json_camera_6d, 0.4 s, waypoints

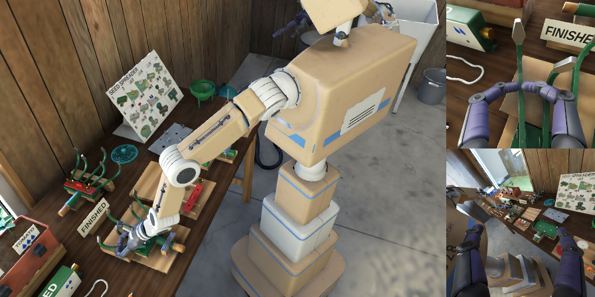R 239 -445 1302, -76 65 -7, -32 -28 90, 126, tips 0 -74 146, 0 74 147. L -374 351 1186, -72 49 49, 0 -71 71, 2, tips 0 9 130, 0 -9 131. Base. Camera 1955, -1 -71 -71
{"right": {"position": [0.239, -0.445, 1.302], "rotation": [-0.565, -0.709, -0.421, -0.320, -0.282, 0.905], "gripper": 0.126, "thumb": [0.000, -0.074, 0.146], "index": [0.000, 0.074, 0.147]}, "left": {"position": [-0.374, 0.351, 1.186], "rotation": [-0.692, -0.512, -0.509, 0.005, -0.708, 0.706], "gripper": 0.002, "thumb": [0.000, 0.009, 0.130], "index": [0.000, -0.009, 0.131]}, "base": [0.000, 0.000, 0.000]}

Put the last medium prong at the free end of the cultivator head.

{"right": {"position": [0.238, -0.445, 1.302], "rotation": [-0.564, -0.710, -0.422, -0.321, -0.282, 0.904], "gripper": 0.126, "thumb": [0.000, -0.074, 0.146], "index": [0.000, 0.074, 0.147]}, "left": {"position": [-0.375, 0.354, 1.189], "rotation": [-0.692, -0.513, -0.508, 0.005, -0.707, 0.707], "gripper": 0.000, "thumb": [0.000, -0.007, 0.117], "index": [0.000, 0.017, 0.110]}, "base": [0.000, 0.000, 0.000]}
